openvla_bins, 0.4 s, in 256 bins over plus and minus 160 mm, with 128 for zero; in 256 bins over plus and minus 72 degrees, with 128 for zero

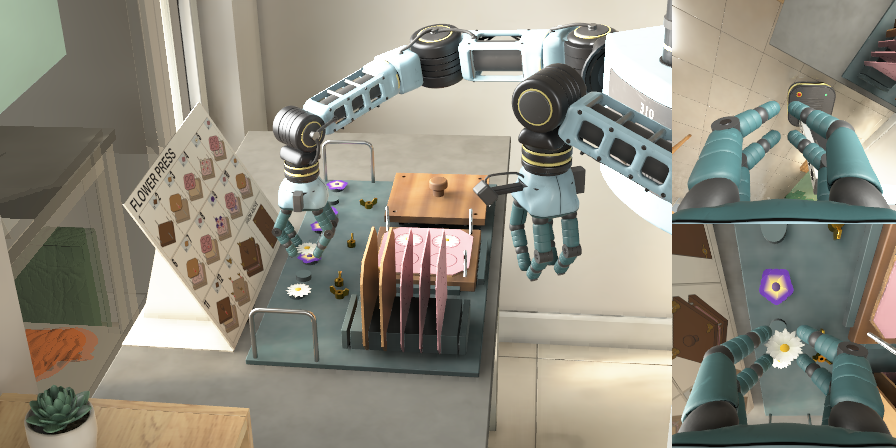R -51 37 1965, 4 88 47, 98 4 -17, 25, tips 18 -20 131, 19 21 131, -19 22 131, -19 -20 131. L 259 48 1401, 5 88 47, -27 -44 86, 8, tips 19 12 131, 19 -12 131, -19 -12 131, -19 12 131. Base. Camera 1028, -5 -88 -47

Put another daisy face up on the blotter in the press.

217 117 121 128 128 128 23 128 128 128 128 128 128 128 128 128 128 128 128 128 128 128 128 128 128 17 128 128 128 128 128 128 128 128 128 128 128 128 128 128 128
